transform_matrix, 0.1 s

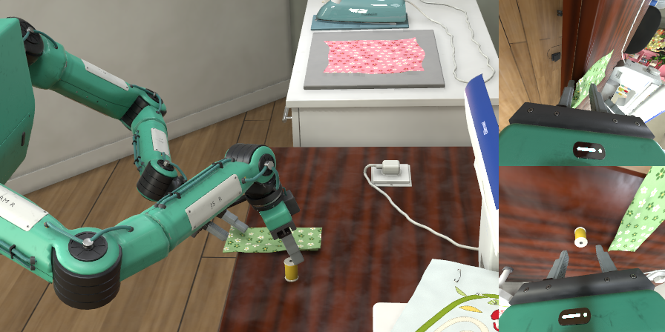R 703 -67 69, 31 12 -94, -34 94 0, 55. L 572 80 6, 84 -24 -49, 51 1 86, 30. Camera 848 -1394 949, -14 88 -46, 99 13 -7
right matrix: -0.886 -0.341 0.315 0.703 -0.320 0.940 0.117 -0.067 -0.336 0.003 -0.942 0.069; gripper: 0.055
left matrix: 0.204 0.506 0.838 0.572 0.970 0.012 -0.243 0.080 -0.133 0.862 -0.489 0.006; gripper: 0.030

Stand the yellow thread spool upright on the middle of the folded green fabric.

right matrix: -0.886 -0.341 0.315 0.704 -0.320 0.940 0.117 -0.067 -0.336 0.003 -0.942 0.069
left matrix: 0.203 0.505 0.839 0.566 0.970 0.012 -0.242 0.080 -0.132 0.863 -0.487 0.008; gripper: 0.020
